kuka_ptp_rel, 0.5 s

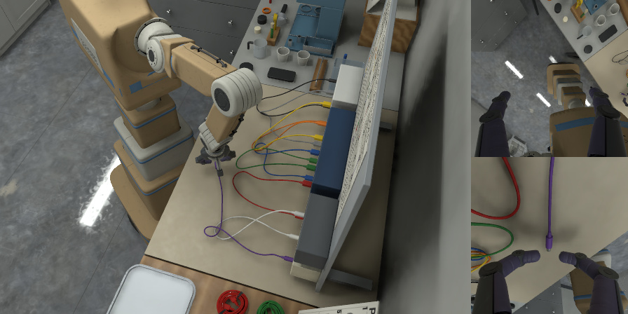R joints -19 110 -78 136 17 -10 -67, 67 -407 34, 13 28 -95, -91 42 0, 27, tips 0 -22 130, 0 22 130. L joints 164 -2 -147 77 -74 82 -132, 358 198 486, 0 0 -100, 0 -100 0, 126, tips 0 75 146, 0 -74 147. Torso joints 508. Base. Camera -298 -1099 1177, 31 48 -82, 82 -57 -3

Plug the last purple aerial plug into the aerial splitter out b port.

R: PTP_REL {A1 0.33, A2 -7.41, A3 3.31, A4 -5.38, A5 -3.99, A6 -2.01, A7 0.97}
R: GRIP(15.8)
R: SET_thumb({thumb_x 0.0, thumb_y 6.0, thumb_z 0.1})
R: SET_index({index_x 0.0, index_y -5.1, index_z 0.1})
